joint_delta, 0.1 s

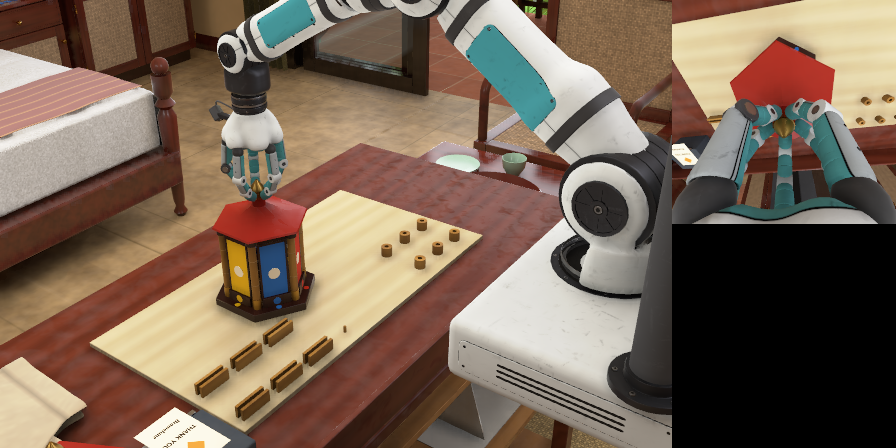R joints 3 46 74 0 61 148, 695 -37 233, 0 1 -100, -88 -48 0, 22, tips 0 -18 146, 17 -7 146, 13 14 146, -10 16 146, -18 -5 147. Torso joints 708. Base. Camera -240 875 875, 56 -67 -49, -78 -62 -4

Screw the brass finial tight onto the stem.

R498500500496502594485t500516491i481514487m478488486r507479487l524497486 B500500500
